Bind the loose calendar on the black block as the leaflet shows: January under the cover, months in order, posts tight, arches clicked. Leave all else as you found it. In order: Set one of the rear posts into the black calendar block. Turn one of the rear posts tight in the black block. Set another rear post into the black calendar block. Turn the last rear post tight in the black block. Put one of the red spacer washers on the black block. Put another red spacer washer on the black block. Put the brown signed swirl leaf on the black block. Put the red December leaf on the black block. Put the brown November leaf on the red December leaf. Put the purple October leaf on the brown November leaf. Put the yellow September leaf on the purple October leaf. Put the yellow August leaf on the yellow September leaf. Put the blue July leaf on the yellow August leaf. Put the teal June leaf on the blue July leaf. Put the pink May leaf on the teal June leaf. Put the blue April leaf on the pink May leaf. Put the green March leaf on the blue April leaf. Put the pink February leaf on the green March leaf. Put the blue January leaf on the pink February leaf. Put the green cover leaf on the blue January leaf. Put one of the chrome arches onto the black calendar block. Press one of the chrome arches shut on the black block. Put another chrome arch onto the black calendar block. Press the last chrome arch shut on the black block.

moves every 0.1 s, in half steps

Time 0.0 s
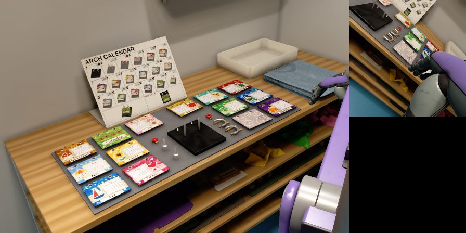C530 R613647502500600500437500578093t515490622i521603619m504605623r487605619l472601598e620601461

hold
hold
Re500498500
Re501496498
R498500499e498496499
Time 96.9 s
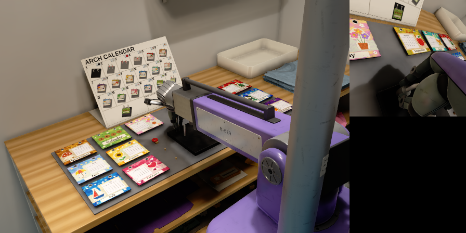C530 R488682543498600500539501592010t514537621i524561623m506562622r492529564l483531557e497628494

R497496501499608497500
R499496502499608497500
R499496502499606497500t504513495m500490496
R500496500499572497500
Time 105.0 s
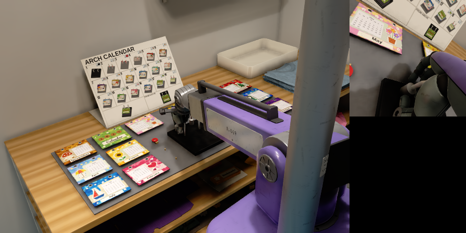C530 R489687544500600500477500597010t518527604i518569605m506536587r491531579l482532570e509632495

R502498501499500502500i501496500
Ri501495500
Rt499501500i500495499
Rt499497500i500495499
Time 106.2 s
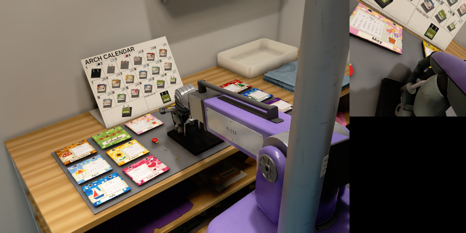C530 R489687544500600499477501597000t518532605i519559604m506533581r492530573l483531564e509632496

Rt503523485m501499496r500499496l501499496
Ri505479483m500499496r500499496l500499496
Rm500499496r500499496
R502500501502502501500m500499496r500499496l500500498
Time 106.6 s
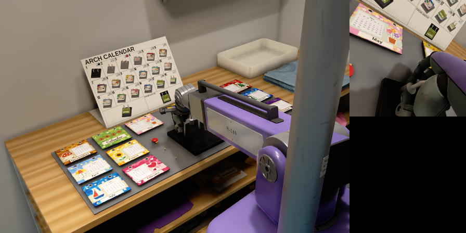C530 R489687544500600499477501597000t518533605i519560604m507532576r492529569l483530559e509632496

R502500501502510501500m500499496r500499496l500501498
R502500501502520501500
R502500501502524501500m500500497r500500497
R504500502502526501500
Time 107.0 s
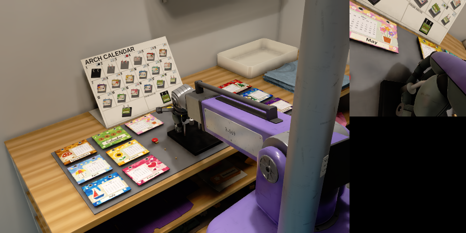C530 R489687544500600499489501599000t517533605i519560604m507531573r492528566l483531557e507631495

R504500502502526501500
R504500502501526498500t504523484m500501498r500501498l501500500
R504500502501526498500
R504500502502526501500
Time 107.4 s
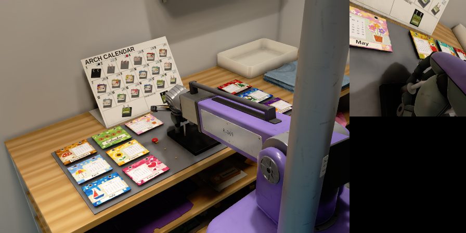C530 R489687544500600499507501600000t516533605i519560604m507532571r492529565l483531557e503631494

R504500502502526501500
R504500502502526501500
R504500502503526499500
R504500502503526499500
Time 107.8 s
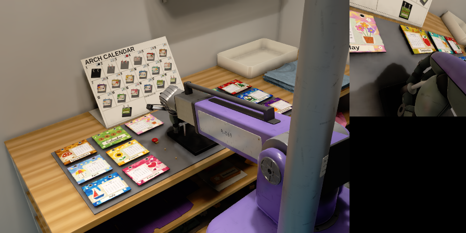C530 R489687543500600500525500597000t515533605i519560604m507532571r492529565l483531557e499632494

R504500502501528498500
R505500503500528500500
R506500501500526500500
R506500501503524499500t509523483i504479484r499500498
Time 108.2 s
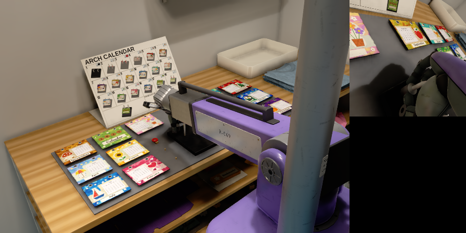C530 R489687544499600499542501591000t512534605i520559604m506533571r492529565l483531557e494632496

R506500501503516499500
R506500501501508498500
hold
hold
R503498499500500500500
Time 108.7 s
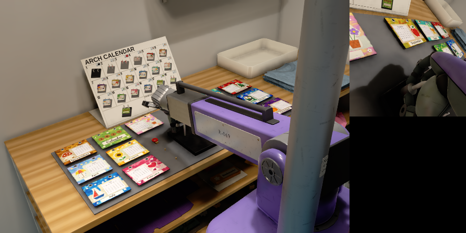C530 R489687544500600500546501589000t512534605i520559604m506533571r492529564l483531556e493632496

Rt511523482i504480485
hold
hold
R503498499500500500500
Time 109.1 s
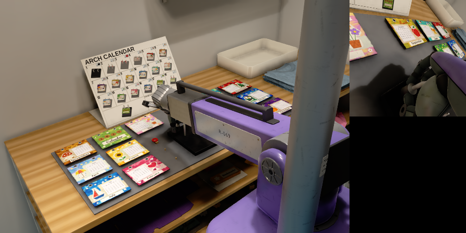C530 R489687544499600499545501589000t512534605i519560604m506533571r492529564l483531556e493631496

hold
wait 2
Rt511523482i504481486
Rt506512492i501490494r500500499
R504500500504504497500t499500500i499500500m499500500r500500501l501500500
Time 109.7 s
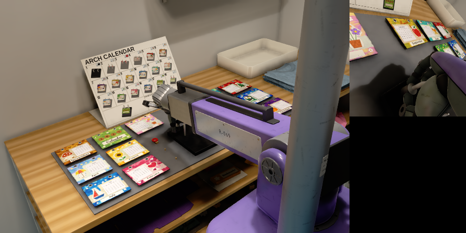C530 R489687544499600499544502590000t514534606i518561605m506533571r492528564l483531556e493631497

R504500500504506497500t499499500i501500500m499500500r499500500l499500500
Rt499499500i501500500m501500500r500500499l499500500
Rt500499499m501500500r500500499l501500500
Rt500498499i500501499l501500500
Rt500495500i499505500m500500502r500500501l501500502
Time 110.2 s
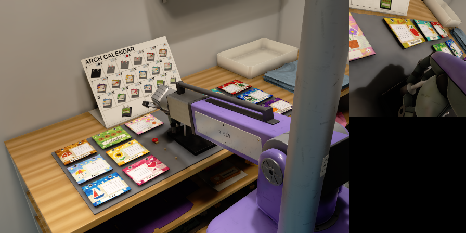C530 R489687544500600500547500588001t513532605i519562605m507533571r492528565l483531556e492632496

Rt501492500i498508500m500501508r500500505l499501505
Rt503494500m500503509r500502509l500500506
Rt503499499i499502500m500503511l500500509
Rm500504510r499502507l500501507
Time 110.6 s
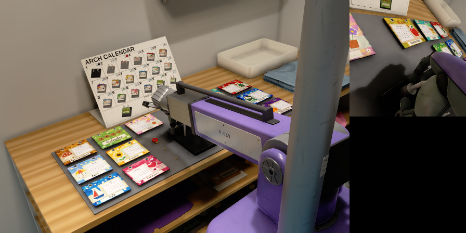C530 R489687544500600500547500588013t516525605i517570605m507535580r492530572l483531563e492632496

Rt501502499m500503509r499501505l499501507
Rt501501499m499503509l500501502
Rm499502507l500501502
R503492499l500501502
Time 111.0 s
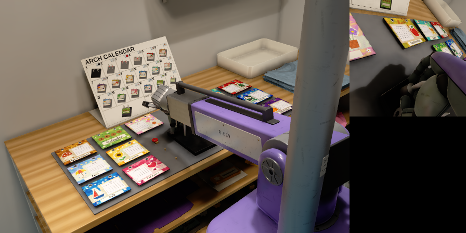C530 R489687544500600500547500588012t517527604i517569605m506538591r491531577l482532568e492632496

R503482499m500500502
R503466499m500499497
R503446499m500498495l500500501
R509438505500490500500m500498495
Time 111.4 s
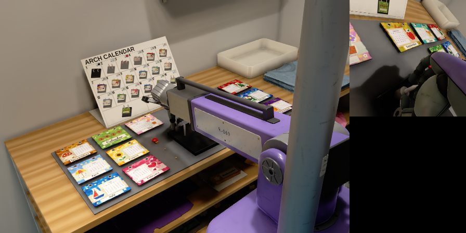C530 R489680544500600500547500588011t517527604i517569605m506537590r491531578l482533569e493626496

R519444512500474500500
R534460522500454500500
R547478531499436502500
R551492535499430502500
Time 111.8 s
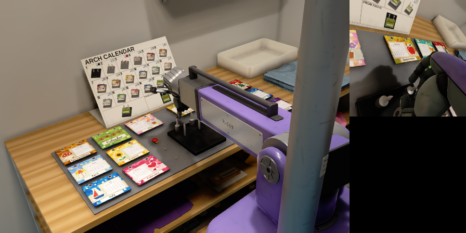C530 R495672548500600499518501598011t517527604i517569605m506536587r491531578l482533570e505619498

R551500533502434501500
R539504525502448501500
R528506516502466501500
R513504509502482501500
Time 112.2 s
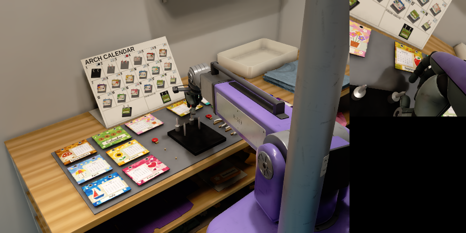C530 R503673554500600500480500598011t517527604i517569605m506536587r491531578l482533570e520620503

hold
R503498499500498500500
hold
hold
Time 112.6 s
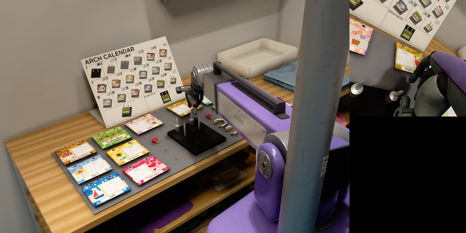C530 R504673554500600500477500597011t517527604i517569605m506536587r491531578l482533570e522620504

R500502500
R500512500
R500526500
R500546500500498500500
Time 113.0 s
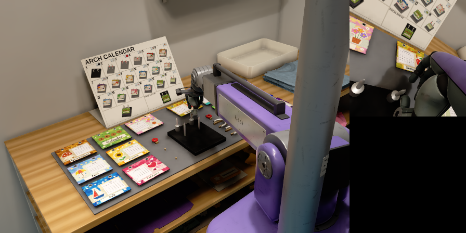C530 R504676554500600500477500597011t517527604i517569605m506536587r491531578l482533570e522622504

R500562500
R500556500
R501538498
R501518498
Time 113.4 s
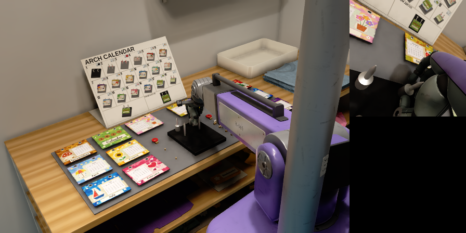C530 R503687554500600500476500597011t518527604i517569605m506536587r491531578l482533570e521631505

R503506499
hold
hold
Rt499502500i500498500l500500501
Rt500505500i501495499
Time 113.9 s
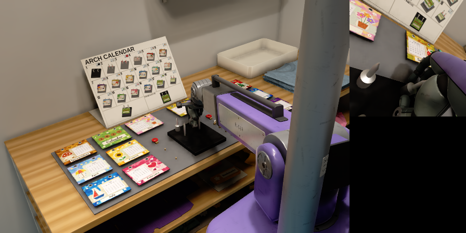C530 R503688554500600500476500597010t518527604i518568605m506536587r491531578l482532570e521632505

hold
Ri500495499
Rt499502500i500496500
Rt499502500i501496500
Rt499497500i501496499
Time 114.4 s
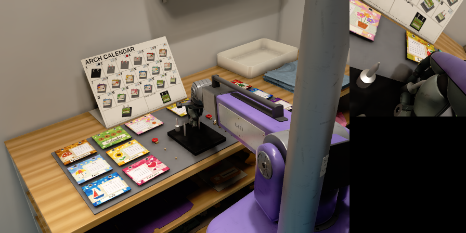C530 R503688554500600500476500597003t518531604i519562605m506536587r491531578l481532570e521632505

Rt500507497i501492496m500500498r500500498l501500499
Rt501516492i503485490m501498496r501499496l501499497
Rt502523487i504481485m501498496l502499496
Rm500498496r500499496l502499496
Rt502524485i505479484m500498496r500499496l502500496
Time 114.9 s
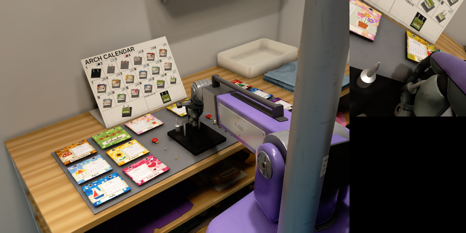C530 R503688554500600499476501597000t518532604i519560604m507534583r492530575l483531566e521632505

Rm500498496r500499496l501499496
Rm500499496r500499496l501499496
Rm500499496r500499496l500499496
Rm500499496r500499496
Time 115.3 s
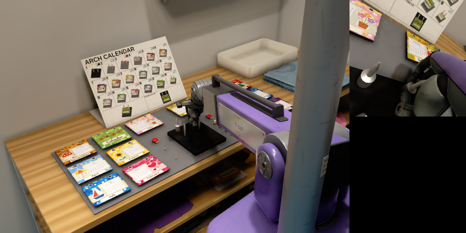C530 R503687554500600499476501597000t518533605i519560604m507532578r492529570l484530560e521632505

R504500502502506501500m500499496r500499496l500500498
R504500502502516501500t503523484m500499496r500500496l500501498
R502500501502522501500
R502500501502524501500m500500497r500500497
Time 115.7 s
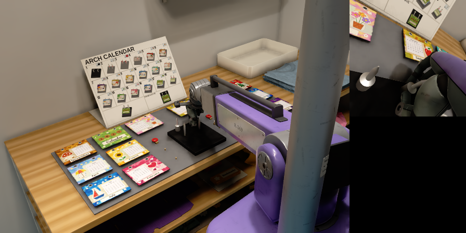C530 R503687554500600499485501599000t518533605i519560604m507531574r492528566l483531557e519632504

R504500502502526501500
R504500502502526501500
R504500502502526501500m500501498r500501498
R504500502500526500500
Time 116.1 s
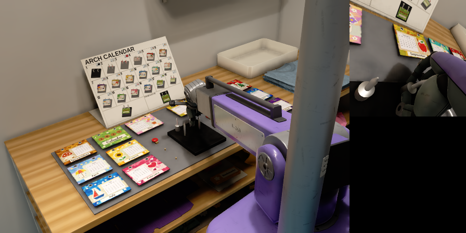C530 R503687554499600499502501600000t517533605i519560604m507532571r492528565l483531557e515632503

R504500502501526498500
R504500502503526499500
R504500502502524501500
R504500502502518501500
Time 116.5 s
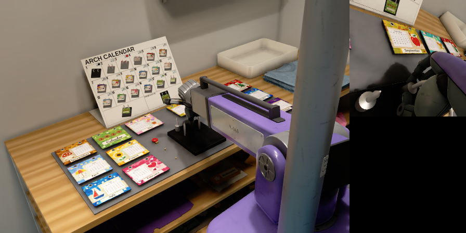C530 R503687554500600499519501598000t516533605i519560604m507532570r492529564l483531557e511632503

R505500503502512501500
R505500503501510498500
R505500503501510498500
R505500503502510501500
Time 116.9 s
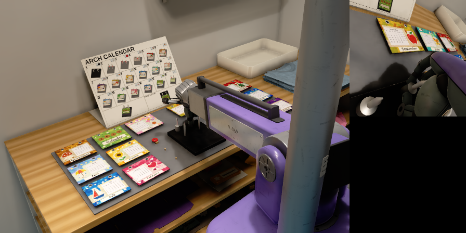C530 R503687554500600499526501597000t515534605i519560604m507532570r492529564l483531557e509632504

R505500503502510501500
R505500503501510498500
R505500503501510498500
R505500503502510501500t507523483i505479484r499500498
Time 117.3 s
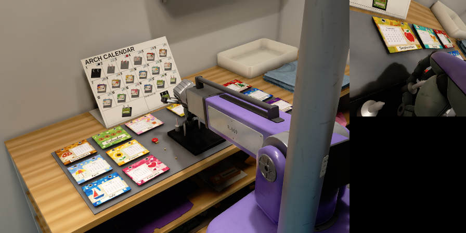C530 R503687554500600499532501595000t515534605i519560604m507532570r492529564l483531557e508632504

R505500503502510501500
R505500503503510499500
R505500503501512498500
R506500501500520500500
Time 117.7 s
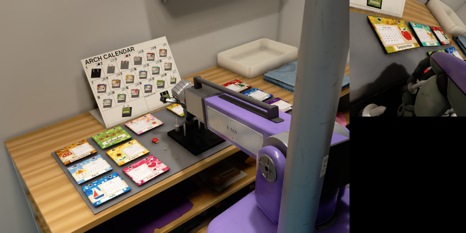C530 R503687554500600499538501593000t515533605i519560604m507532570r492529564l483531557e506632504

R506500501502520501500
hold
R503498499500494500500
hold
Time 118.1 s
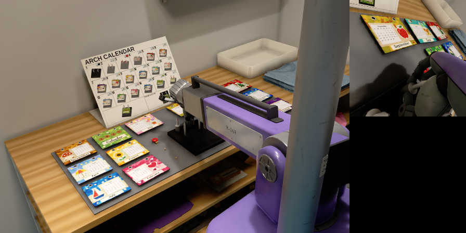C530 R503687554499600499543501590000t514534605i519560604m506532570r492529564l483531557e505632505

Rt509523482i505479485
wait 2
Rt506514492i502488493r500500499
Rt500501499i500499499r500500499l501500500
Rt500499500i500501500r499500500l499500500
Rr499500500l500500501
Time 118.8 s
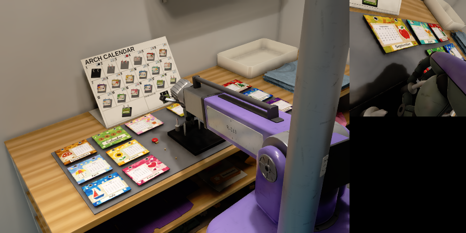C530 R503687554499600499541501591000t515533605i518563605m506532571r492529564l482531556e506632505

R502498501500502500500t500498500r500500499l500500501
Ri500500499r501500500l501500500
Rt500495500i500503500
Rt500492499i499508500m500502506r500500504l500500502
